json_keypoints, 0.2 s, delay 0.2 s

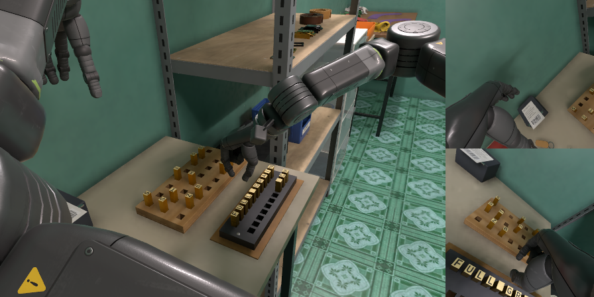R 528 -98 860, 3 -1 -100, 98 20 3, 9, tips 15 30 124, 15 64 126, 7 44 73, -10 40 63, -21 39 58. L 621 161 1132, 0 0 -100, -100 0 0, 96, tips 15 12 123, 21 -106 124, 4 -106 125, -13 -107 122, -28 -104 102. Base. Camera 139 345 1283, 60 -61 -51, -73 -68 -5
{"right": {"points": [524.6, -97.0, 980.0, 513.8, -100.7, 859.7, 542.5, -94.8, 860.5], "thumb": [14.8, 29.7, 123.9], "index": [15.0, 64.4, 125.8], "middle": [6.6, 43.6, 72.7], "ring": [-9.9, 40.1, 63.2], "little": [-21.2, 39.3, 58.0]}, "left": {"points": [621.4, 160.8, 1252.3, 563.0, 161.0, 1132.5, 679.0, 161.0, 1132.2], "thumb": [15.1, 12.0, 123.1], "index": [21.1, -105.7, 124.2], "middle": [4.0, -106.2, 125.3], "ring": [-12.5, -106.9, 121.5], "little": [-28.1, -104.4, 102.2]}, "base": [0.0, 0.0, 0.000]}

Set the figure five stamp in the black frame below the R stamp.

{"right": {"points": [597.2, -15.0, 981.4, 584.6, -18.1, 861.2, 613.2, -11.9, 861.6], "thumb": [14.9, 29.3, 123.9], "index": [14.9, 64.1, 125.7], "middle": [6.5, 43.7, 74.0], "ring": [-9.9, 40.1, 65.9], "little": [-20.7, 39.0, 59.2]}, "left": {"points": [620.5, 161.1, 1252.8, 562.3, 161.3, 1132.9, 678.3, 161.3, 1132.7]}}
